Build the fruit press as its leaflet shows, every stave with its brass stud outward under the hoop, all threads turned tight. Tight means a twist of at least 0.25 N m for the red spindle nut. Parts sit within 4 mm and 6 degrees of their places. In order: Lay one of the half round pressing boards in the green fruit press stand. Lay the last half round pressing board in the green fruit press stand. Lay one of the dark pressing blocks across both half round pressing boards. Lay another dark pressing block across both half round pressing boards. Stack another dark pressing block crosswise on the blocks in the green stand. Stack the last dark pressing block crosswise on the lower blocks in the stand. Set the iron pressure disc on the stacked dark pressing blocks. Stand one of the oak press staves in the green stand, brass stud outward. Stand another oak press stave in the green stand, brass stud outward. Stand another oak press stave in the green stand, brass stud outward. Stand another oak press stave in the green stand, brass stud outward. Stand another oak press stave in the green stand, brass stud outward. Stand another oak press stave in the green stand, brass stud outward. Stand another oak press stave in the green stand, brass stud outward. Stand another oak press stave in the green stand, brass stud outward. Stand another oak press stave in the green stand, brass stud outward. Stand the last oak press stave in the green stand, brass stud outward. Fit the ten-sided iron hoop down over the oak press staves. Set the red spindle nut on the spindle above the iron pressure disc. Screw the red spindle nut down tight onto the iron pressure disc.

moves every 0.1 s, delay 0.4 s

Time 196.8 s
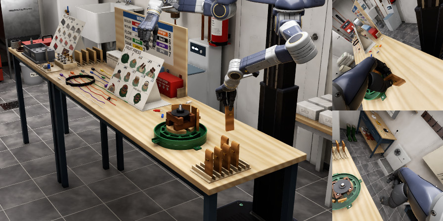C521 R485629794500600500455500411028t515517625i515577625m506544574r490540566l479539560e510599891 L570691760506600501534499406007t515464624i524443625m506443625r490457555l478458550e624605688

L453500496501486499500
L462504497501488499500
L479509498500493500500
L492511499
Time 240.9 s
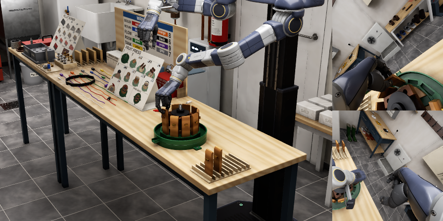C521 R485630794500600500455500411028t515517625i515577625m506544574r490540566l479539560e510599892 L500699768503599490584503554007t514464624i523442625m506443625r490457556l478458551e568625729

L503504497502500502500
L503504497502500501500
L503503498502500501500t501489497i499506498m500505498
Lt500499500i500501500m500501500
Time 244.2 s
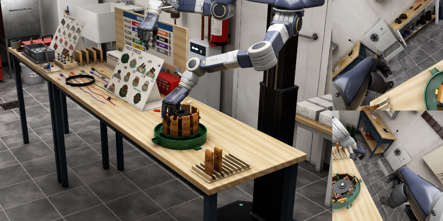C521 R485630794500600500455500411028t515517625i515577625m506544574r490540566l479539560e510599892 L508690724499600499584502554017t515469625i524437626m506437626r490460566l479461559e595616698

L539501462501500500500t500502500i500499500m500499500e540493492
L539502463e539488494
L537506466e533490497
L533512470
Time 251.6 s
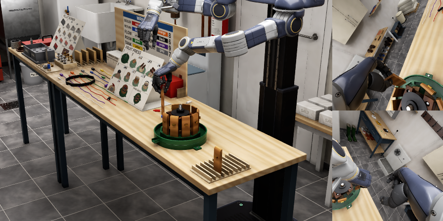C521 R485630794500600500455500411028t515517625i515577625m506544574r490540566l479539560e510599891 L498681780498600492600501494007t515464624i523442625m507442625r490458556l478458551e570610719

L502502499
hold
hold
hold
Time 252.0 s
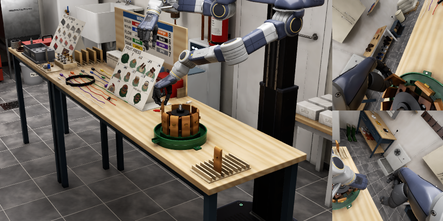C521 R484630794500600500455500411028t515517625i515577625m506544574r490540566l479539560e510599892 L498694780498600492600502494007t515464624i524442626m507442625r490458556l478458551e570618721

hold
hold
L502499499
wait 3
L502500500
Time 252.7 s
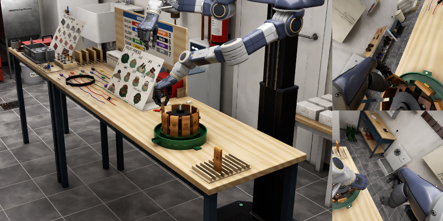C521 R485630794500600500455500411028t515517625i515577625m506544574r490540566l479539560e510599892 L498694780498600492600502494007t515464624i524442626m507442625r490458556l478458551e570619721

L502502499501499502500
L502504499502498502500
L502505499
L502504500500499501500
L503503500
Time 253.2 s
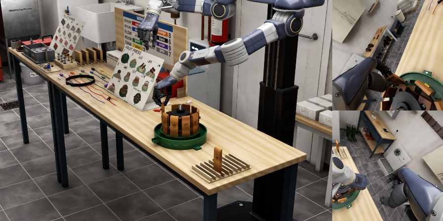C521 R485630794500600500455500411028t515517625i515577625m506544574r490540566l479539560e510599892 L498694780498600492600502494007t515464624i524442626m507442625r490458556l478458551e570619721

L504502500
L503501500
L502501501
L502501502
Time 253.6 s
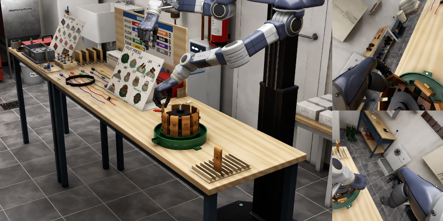C521 R485630794500600500455500411028t515517625i515577625m506544574r490540566l479539560e510599892 L498696779496600493600504496007t515464624i524442626m507442625r490458556l478458551e571621721

L502500503
L502500502
L501501500
L501502498501500500500
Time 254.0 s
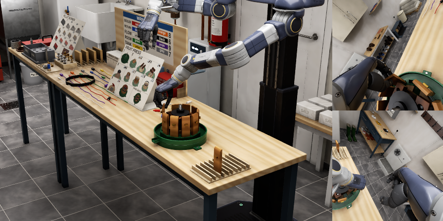C521 R485630794500600500455500411028t515517625i515577625m506544574r490540566l479539560e510599892 L498697780495600493600504496007t515464624i524442626m507442625r490458556l478458551e572622721

L501503497502500500500
L501503495503500500500
L501503495503500500500
L501503495503500500500
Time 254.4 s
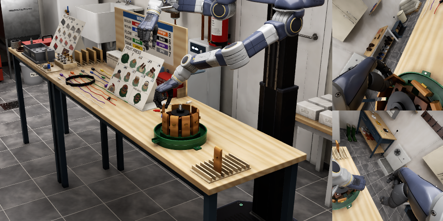C521 R485630794500600500455500411028t515517625i515577625m506544574r490540566l479539560e510599892 L498698781495600493600504496007t515464624i524442626m507442625r490458556l478458551e571622722

L501504496503500500500
L501504496503500500500
L502504497503500500500
L502504497503500500500e501499498
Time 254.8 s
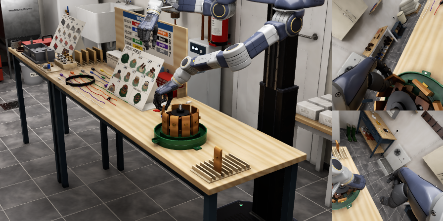C521 R485630794500600500455500411028t515517625i515577625m506544574r490540566l479539560e510599892 L498699779496600497600504497007t515464624i524442626m507442625r490458556l478458551e573624720

L501504497t502485495i498507497m499507497e501499498
L501501497501500500500t501495499i499502499m500503499
L502500499t500501500i500499500m500499500
Lt500502500i500498500m500498500
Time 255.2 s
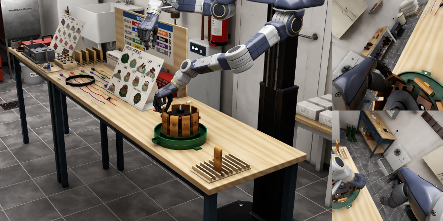C521 R485630794500600500455500411028t515517625i515577625m506544574r490540566l479539560e510599892 L498702778496600501600504497007t515464624i524442626m507442625r490458556l478458551e575625719

Lt500503500i500497500m500497500
Lt500503500i500496500m500496500
Lm500498500r500501501l500501501
Lr500503503
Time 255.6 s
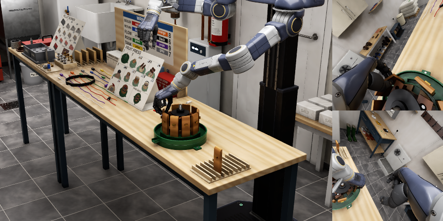C521 R485630794500600500455500411028t515517625i515577625m506544574r490540566l479539560e510599892 L498703777496600503600504497009t515465625i524441626m507441625r490458556l478458551e575625718

Lr500502506l500501504
Ll501501503
Li500501500r500500503l501501506
Lr500500502
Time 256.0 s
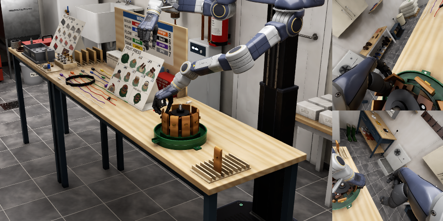C521 R485630794500600500455500411028t515517625i515577625m506544574r490540566l479539560e510599892 L498703777496600503600504497017t515469625i524437626m507437625r490458556l478459551e575625718

Lr500500502l500501504
L501498500r500500502l500500502
L502491500r500500502
L503483499r500500502
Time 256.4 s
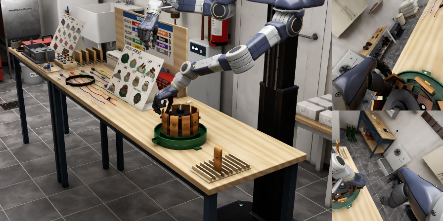C521 R485630794500600500455500411028t515517625i515577625m506544574r490540566l479539560e510599892 L498703777496600503600504497017t515469625i524437626m507437625r490460562l478460555e575625718

L506475492
L511470483e509480481
L518479471e518481474
L525491461500500499500
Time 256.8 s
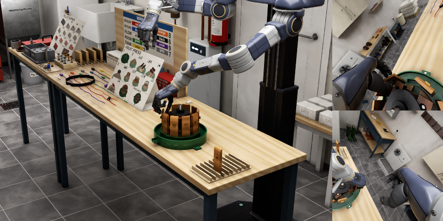C521 R485630794500600500455500411028t515517625i515577625m506544574r490540566l479539560e510599892 L498701777496600503600504497016t515469625i524437626m507437625r490460565l478461559e575624718

L528499457
L527502457500500499500e535493474
L527504457499499499500e533490478
L527504457499498499500e534489480
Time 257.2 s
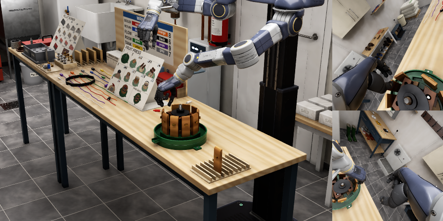C521 R484630794500600500455500411028t515517625i515577625m506544574r490540566l479539560e510599892 L502691770496600503600504497016t515469625i524437626m507437625r490460566l478461560e580617709

L527504458500497499500e535491483
L527503458500495499500t500501500i500499500m500499500e535492486
L527504457499493499500e536493488
L527504457499492499500e534494491
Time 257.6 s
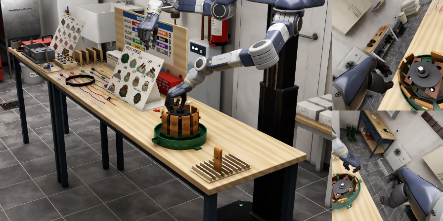C521 R485630794500600500455500411028t515517625i515577625m506544574r490540566l479539560e510599892 L514691750497600503600503497016t515469625i524437626m506437625r490460566l478461560e596614697

L527504458500490499500e534494493
L527503457500488499500e533497496
L527503457499486499500e531499498
L527504458499485500500t500501500i500499500m500499500e530501500
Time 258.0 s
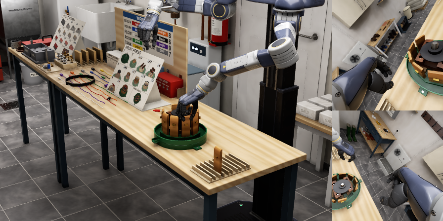C521 R485630794500600500455500411028t515517625i515577625m506544574r490540566l479539560e510599892 L525693731498600502600502505018t515470625i524437626m507437625r490460566l478461560e613611690

L526504458500484500500
L526504459500484499500
L524505462500485499500
L521506467499487499500e516503503
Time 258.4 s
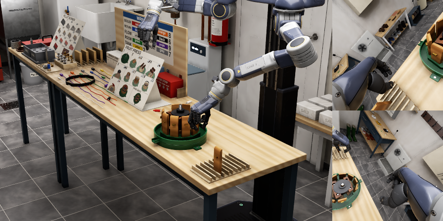C521 R485630794500600500455500411028t515517625i515577625m506544574r490540566l479539560e510599892 L537695712499600501597501523018t515470625i524437626m507436625r490460566l478461560e629610688

L515507477499491499500e509503502
L509507487500495500500e502503501
L504504495500497500500e499502500
Le499502500
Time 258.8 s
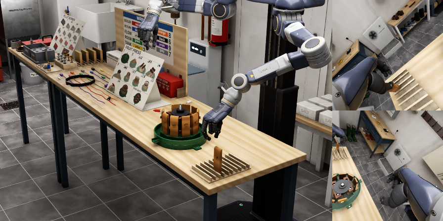C521 R485630794500600500455500411028t515517625i515577625m506544574r490540566l479539560e510599892 L548697693499600501589500545020t514471625i524436626m507435625r490460566l478461560e642611689

hold
hold
hold
hold
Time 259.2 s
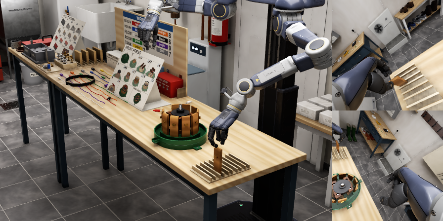C521 R485630794500600500455500411028t515517625i515577625m506544574r490540566l479539560e510599891 L552700686500600501584500554020t514471625i524436626m507435625r490460566l478461560e644612690

hold
L500500502
hold
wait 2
L501507501
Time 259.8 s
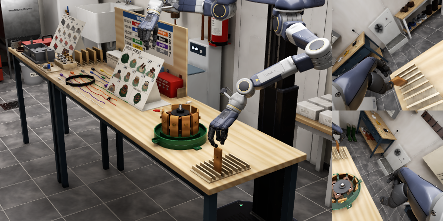C521 R485630794500600500455500411028t515517625i515577625m506544574r490540566l479539560e510599891 L552700686500600500584500554020t514471625i524436626m507435625r490460566l478461560e645613690

L501514501500501500500
L501516501
L500514501
L500508500
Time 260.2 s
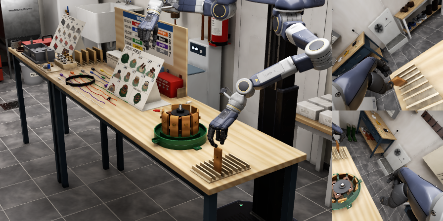C521 R485630794500600500455500411028t515517625i515577625m506544574r490540566l479539560e510599891 L552700686500600500584500554020t514471625i524436626m507435625r490460566l478461560e644613690

L501502500
hold
Lt501494500i500506500m500505500
hold
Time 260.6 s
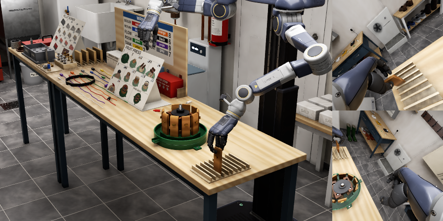C521 R485630794500600500455500411028t515517625i515577625m506544574r490540566l479539560e510599891 L552707687500600501585500553020t514471625i524436626m507435625r490460566l478461560e644618691

Lt500494500i499507500m500505500
Lt500494500i499507500m500506500
Lt500499499i500502499
Lt500494498i500505498m500502499
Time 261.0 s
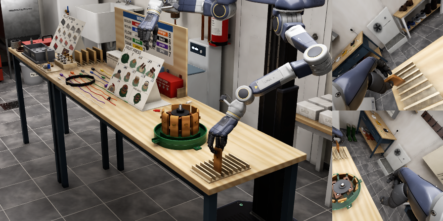C521 R485630794500600500455500411028t515517625i515577625m506544574r490540566l479539560e510599891 L552707686500600501585500553014t515468625i524439626m507438626r490460566l478461560e644619691

Lt501486495i499507497m499504497r500499498l501500498
Lt502478493i498510497m499507496r500500497
Lt503477491i497511496m499509495r500500497l501500497
L501499501t503478492r500500497
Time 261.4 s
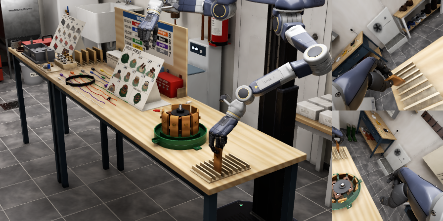C521 R485630794500600500455500411028t515517625i515577625m506544574r490540566l479539560e510599891 L552707686500600501585500553009t515467625i524443626m507443626r490460566l478461560e644619691

Lr500500497l501500498
Lr500500497l500500498
hold
Lr500499497l500500498
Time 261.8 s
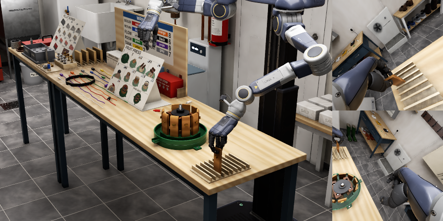C521 R485630794500600500455500411028t515517625i515577625m506544574r490540566l479539560e510599891 L552707686500600501585500553007t515464624i524443626m506442625r490460563l479461557e644619691

hold
L501498501r500499498l500499498
L501490501
L500481502
L495472511r500499499l500499499e496482495
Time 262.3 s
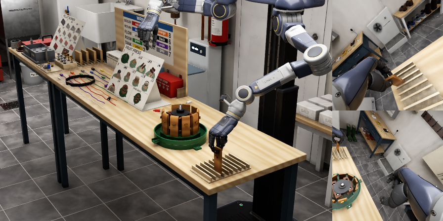C521 R485630794500600500455500411028t515517625i515577625m506544574r490540566l479539560e510599891 L552707686500600501585500553007t514464625i524443626m506442625r490460559l479460554e644619691

L490467523e491483495
L484468534501500500500e485491496
L480472541501500501500r499499499l500499499e478499497
L479474544501500501500e473500497
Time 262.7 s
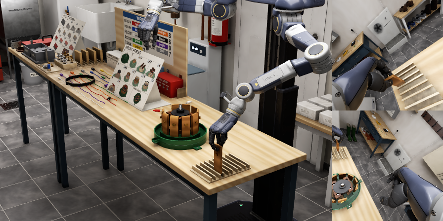C521 R485630794500600500455500411028t515517625i515577625m506544574r490540566l479539560e510599891 L552703687500600500585500553007t514464625i524443626m506442625r490459557l478459552e644616691

L479474544e468501498
L479474544501501501500e465499499
L479475544501503501500e462497501
L479475543501505501500e462496503
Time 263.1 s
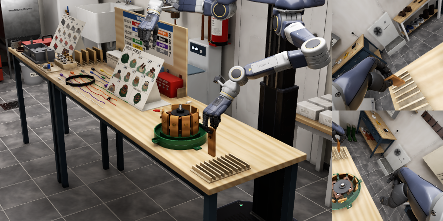C521 R485630794500600500455500411028t515517625i515577625m506544574r490540566l479539560e510599892 L545690700499600501585500553007t514464625i524443626m506442625r490458556l478458551e639612689

L479475544501508501500e463493504
L479475544502511500500e463490506
L479474543502513500500e466490507
L479475543501516501500e467488509
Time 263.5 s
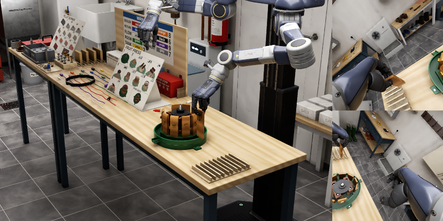C521 R485630794500600500455500411028t515517625i515577625m506544574r490540566l479539560e510599891 L535678719498600503586501552007t514464625i524443626m506442625r490458556l478458551e624611688

L480475543501519501500e469485510
L480475543502522501500e472486511
L479474543502525501500
L479475544502527500500
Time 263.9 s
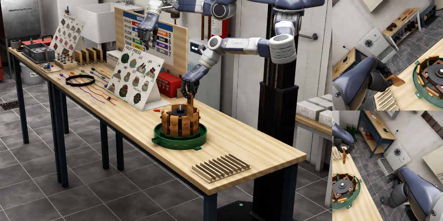C521 R485630794500600500455500411028t515517625i515577625m506544574r490540566l479539560e510599892 L526667739498600505593500538007t514464625i524443626m506442625r490458556l478458551e608607691

L479477544501529500500
Re500500499 L479482544502531501500e471498519
L479490543502530501500
L481507539501527500500
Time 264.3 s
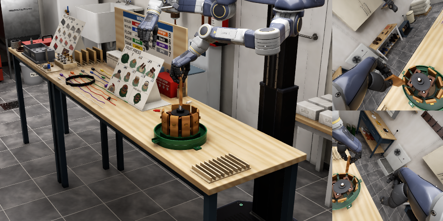C521 R485630794500600500455500411028t515517625i515577625m506544574r490540566l479539560e510599892 L516656758499600507600500505007t514464625i524443626m506442625r490458556l478458551e595601696

L484526534501524500500
L490541521501515501500e486528518
L497551508501506501500e496528510
L502554500e502530506
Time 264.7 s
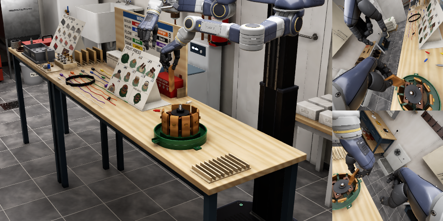C521 R485630794500600500455500411028t515517625i515577625m506544574r490540566l479539560e510599892 L506649778503600509592500461007t514464625i524443626m506442625r490458556l478458551e582600705

L503553498e503530507
L503550499e503528508
L502545500e502524509
L501534500
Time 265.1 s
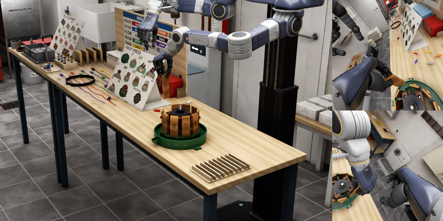C521 R484630794500600500455500411028t515517625i515577625m506544574r490540566l479539560e510599891 L500665789506599509580500440007t514464625i524443626m506442625r490458556l478458551e574612713

L501521500
L502509499
hold
hold
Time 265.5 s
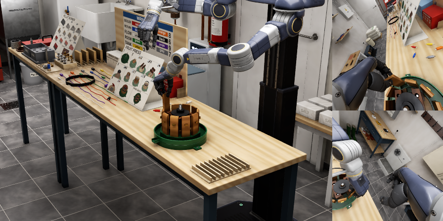C521 R485630794500600500455500411028t515517625i515577625m506544574r490540566l479539560e510599892 L501688788506599509580501440007t514464625i524443626m506442625r490458556l478458551e576624717

L502499500
Lt504479492i498512495m500509496r500499500
L502499500500501500500
L502500500
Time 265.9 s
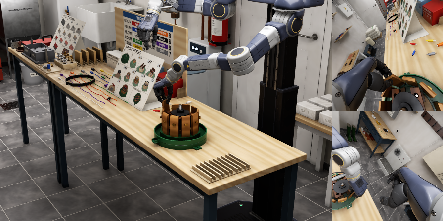C521 R484630794500600500455500411028t515517625i515577625m506544574r490540566l479539560e510599892 L501694788506599509580501440007t514464625i524443626m506442625r490458556l478458551e576627718

L501503499
L501504499501500500500
L502504499
L502504499
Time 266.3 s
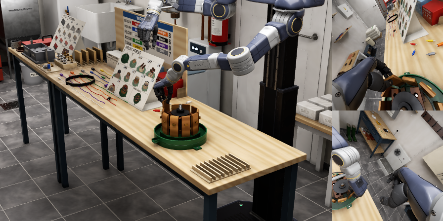C521 R485630794500600500455500411028t515517625i515577625m506544574r490540566l479539560e510599892 L501694788505599509579501439007t515464625i524444626m507442625r490457556l478458551e576627718

L503503499
L503501499
L503501499
L502501498
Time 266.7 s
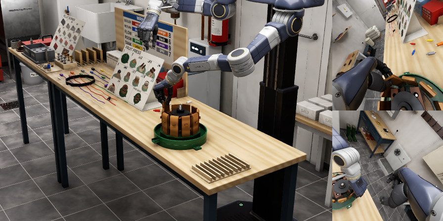C521 R485630794500600500455500411028t515517625i515577625m506544574r490540566l479539560e510599892 L501696788506599510579501439007t515464625i525444626m507442625r490457556l478458551e577628718

L500500497
L499500497
hold
L502501500
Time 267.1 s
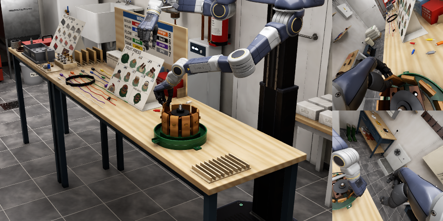C521 R485630794500600500455500411028t515517625i515577625m506544574r490540566l479539560e510599892 L501697788506599510579501439007t515464625i525444626m507442625r490457556l478458551e577629718

L502502501499500500500
L503503502499500501500
L503503503498500501500
L504504503498500502500
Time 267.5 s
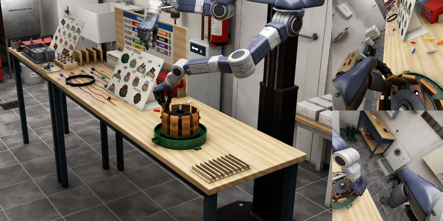C521 R485630794500600500455500411028t515517625i515577625m506544574r490540566l479539560e510599892 L501697787506599510579501439007t515464625i525444626m507442625r490457556l478458551e577630718

L504503503498500502500
L504503503498500502500e498498501
L504504503t505478492e497498502
L503504502499500501500
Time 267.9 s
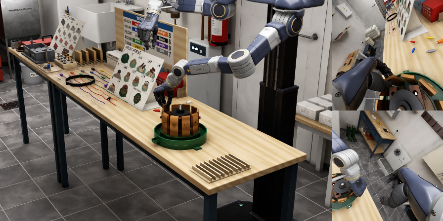C521 R485630794500600500455500411028t515517625i515577625m506544574r490540566l479539560e510599892 L501699788505600508579501439007t515464625i525444626m507442625r490457556l478458551e577630719

L503504501498500502500
L503504501t502489497i498506498m499505498
Lt499500500i500501500m500501500
Lt500501500i500499500m500498500
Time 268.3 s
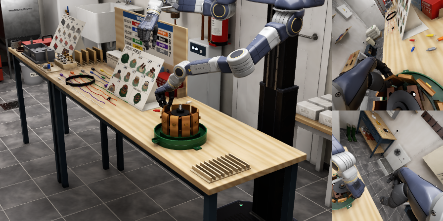C521 R485630794500600500455500411028t515517625i515577625m506544574r490540566l479539560e510599892 L502701789503600505579501439007t515464625i525444626m507442625r490457556l478458551e577629719

Lt500502500i500497500m500497500
Lt500503500i500496500m500496500
Lt500504500i500495500m500496500r500501502l500501501
Lt500502500m500498500r500500504l501502505
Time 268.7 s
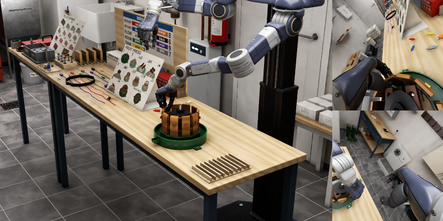C521 R485630794500600500455500411028t515517625i515577625m506544574r490540566l479539560e510599892 L502703789501600504579502439008t515466625i524443626m507442625r490457556l478458551e576630720

Lt500500499i499499499r500501504l500501503
Lr500503504l501501505
Lr500502504l500500503
Lm499500500r500501505
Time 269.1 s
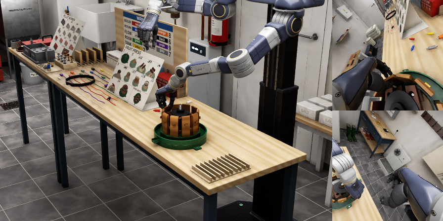C521 R484630794500600500455500411028t515517625i515577625m506544574r490540566l479539560e510599891 L502703789501600504579501439016t515469625i525438626m507438625r490457556l478458551e576630720

Ll500500502
hold
Lr500500501
Ll501501501
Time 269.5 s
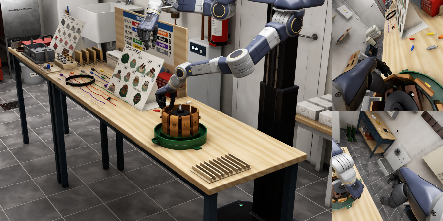C521 R485630794500600500455500411028t515517625i515577625m506544574r490540566l479539560e510599892 L502703789501600504579501439017t515469624i524438625m507437625r490460562l478460557e577630720

hold
hold
L502499499
hold
L503499499
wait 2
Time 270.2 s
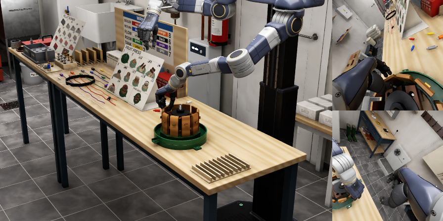C521 R485630794500600500455500411028t515517625i515577625m506544574r490540566l479539560e510599892 L502703789501600504579501439017t515469624i524438625m506437625r490460566l479461559e577630720

L501492500
L501484499500499500500t500502500i500498500m500498500
L499478490501493499500
L498477480502486498500t500504500i500495500m500496500
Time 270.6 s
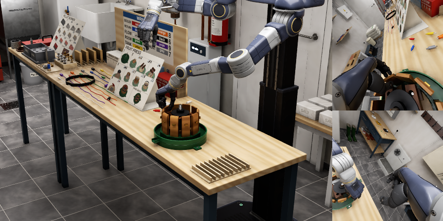C521 R485630794500600500455500411028t515517625i515577625m506544574r490540566l479539560e510599891 L502703789501600504579501439017t515469624i524438625m506437625r490460566l479461559e577630719

L496482471504480497500e510492485
L494487465506475497500t500504500i500496500m500496500e512496485
L494491463506474498500t500504500i500496500m500496500
L494492463506474499500t500504500i500496500m500496500
